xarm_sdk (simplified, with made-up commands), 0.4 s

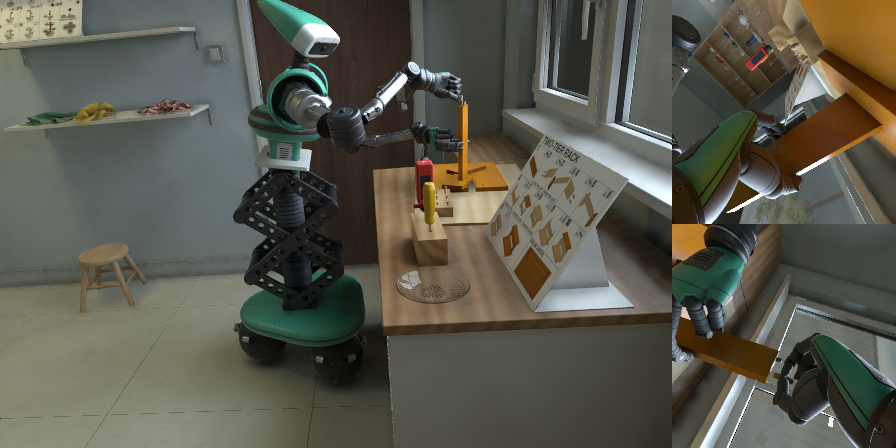R 604 -180 1049, 86 -24 -45, 27 96 0, 0, tips 18 36 106, 19 54 107, 7 43 68, -10 41 61, -21 40 55. L 602 -167 900, 86 -51 1, 51 86 -1, 54, tips 15 -11 124, 24 -80 126, 6 -80 125, -10 -43 56, -22 -42 51. Base. Camera 184 -1836 1291, -2 93 -36, 100 -1 -9
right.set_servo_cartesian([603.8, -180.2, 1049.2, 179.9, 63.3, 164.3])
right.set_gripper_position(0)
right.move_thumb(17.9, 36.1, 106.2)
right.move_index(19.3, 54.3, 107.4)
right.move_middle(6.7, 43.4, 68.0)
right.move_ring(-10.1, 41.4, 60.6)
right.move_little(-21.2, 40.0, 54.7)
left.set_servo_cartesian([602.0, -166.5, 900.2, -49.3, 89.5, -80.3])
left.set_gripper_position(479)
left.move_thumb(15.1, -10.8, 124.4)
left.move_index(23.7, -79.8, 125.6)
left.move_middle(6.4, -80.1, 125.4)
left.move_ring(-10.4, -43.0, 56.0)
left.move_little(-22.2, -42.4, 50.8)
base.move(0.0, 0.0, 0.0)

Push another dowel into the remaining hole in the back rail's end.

right.set_servo_cartesian([603.3, -180.5, 1046.9, 180.0, 63.2, 164.4])
right.move_thumb(17.7, 38.3, 105.0)
right.move_index(19.0, 52.1, 106.3)
right.move_middle(6.7, 43.4, 68.1)
right.move_ring(-10.3, 41.5, 60.8)
right.move_little(-20.7, 39.9, 54.6)
left.set_servo_cartesian([602.2, -166.4, 899.1, -65.3, 89.4, -96.2])
left.set_gripper_position(346)
left.move_thumb(19.4, -42.0, 118.4)
left.move_index(22.5, -64.0, 123.4)
left.move_middle(5.2, -65.9, 122.2)
left.move_ring(-10.7, -42.5, 55.9)
left.move_little(-21.7, -41.9, 51.1)
base.move(0.1, 0.0, 0.0)
